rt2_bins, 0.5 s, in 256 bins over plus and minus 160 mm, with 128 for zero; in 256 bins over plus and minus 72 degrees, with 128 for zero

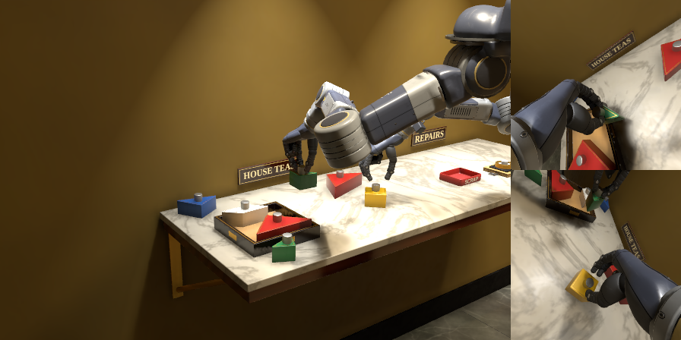R 440 -61 91, 0 0 -100, 76 65 0, 37, tips 15 21 124, 24 72 125, 6 73 125, -10 40 66, -21 39 60. L 542 174 156, 0 0 -100, -99 12 0, 15, tips 15 -30 124, 24 -59 125, 6 -61 125, -10 -42 56, -22 -42 51. Base. Camera -330 1290 615, 65 -69 -31, -73 -68 -1

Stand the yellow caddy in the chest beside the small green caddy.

0 128 128 128 128 128 128 158 128 128 128 128 128 128 128 128 128 128 128 128 128 128 128 99 176 125 128 128 68 254 128 128 128 128 128 128 128 128 128 128 128 128 128 128 128 128 128 128
